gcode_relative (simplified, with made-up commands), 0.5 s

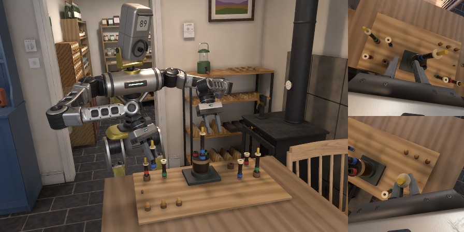R 490 -64 171, 46 20 -87, 41 -91 0, 15. L 481 228 222, 51 -7 -86, -14 -99 0, 40. Base. Camera 1415 -382 658, -87 39 -31, 42 91 -4

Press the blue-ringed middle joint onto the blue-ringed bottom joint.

T1 G91 G1 X8.5 Y86.4 Z78.3 A-0.1 B0.1 C8.2 S0.0
T2 G91 G1 X47.1 Y91.9 Z-36.5 A-0.2 B-1.8 C11.3 S39.7
